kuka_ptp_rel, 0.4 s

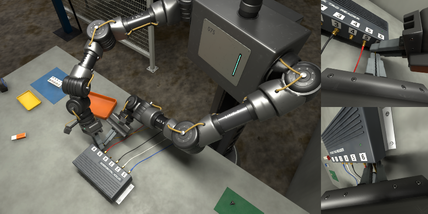R joints 79 24 -102 64 -45 24 -57, 635 -121 896, 2 58 -81, 23 -79 -56, 11. L joints 58 -13 -99 65 -11 -86 -50, 604 -125 899, 87 12 -48, 27 -93 26, 1. Torso joints 805. Base. Camera 668 384 1786, -34 -48 -81, -82 58 0

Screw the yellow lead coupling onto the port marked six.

R: PTP_REL {A1 7.71, A2 -9.02, A3 -8.49, A4 7.10, A5 -10.43, A6 -21.52, A7 9.74}
R: GRIP(22.6)
L: PTP_REL {A1 -0.07, A2 -0.03, A3 -0.25, A4 -0.31, A5 0.11, A6 0.30, A7 0.15}
L: GRIP(0.3)
SET_torso({t1 1.9})
